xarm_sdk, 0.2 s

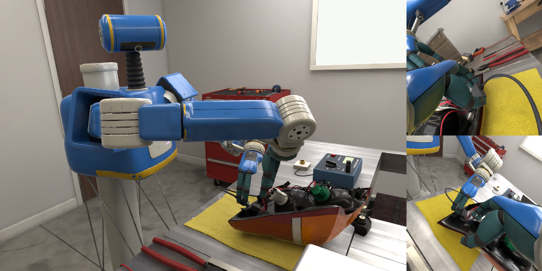R 560 -216 172, -24 -11 -96, -7 99 -10, 58, tips 15 10 124, 21 83 126, 4 83 125. L 478 -137 92, -9 -30 -95, -20 94 -28, 40, tips 16 -19 124, 21 -73 125, 4 -73 125. Base. Camera 672 -841 489, -38 88 -27, 92 38 -6
right.set_servo_cartesian([560.0, -216.2, 171.6, -174.1, -14.1, -177.3])
right.set_gripper_position(512)
right.move_thumb(15.3, 10.4, 124.1)
right.move_index(20.9, 83.3, 125.8)
right.move_middle(4.4, 83.2, 125.2)
left.set_servo_cartesian([477.9, -136.7, 91.7, -163.8, -8.5, -170.7])
left.set_gripper_position(352)
left.move_thumb(15.9, -18.7, 124.3)
left.move_index(21.1, -73.5, 125.2)
left.move_middle(3.9, -73.4, 125.3)
base.move(0.0, 0.0, 0.0)

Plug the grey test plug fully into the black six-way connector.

right.set_servo_cartesian([560.0, -216.4, 171.6, -174.1, -14.1, -177.3])
right.set_gripper_position(514)
right.move_thumb(15.5, 10.2, 124.1)
right.move_index(20.9, 83.5, 125.8)
right.move_middle(4.3, 82.8, 124.8)
left.set_servo_cartesian([479.2, -137.5, 90.6, -163.8, -8.4, -170.6])
left.set_gripper_position(221)
left.move_thumb(18.8, -50.5, 114.4)
left.move_index(20.8, -53.3, 119.2)
left.move_middle(4.2, -60.5, 121.3)
base.move(0.0, -0.2, 0.0)
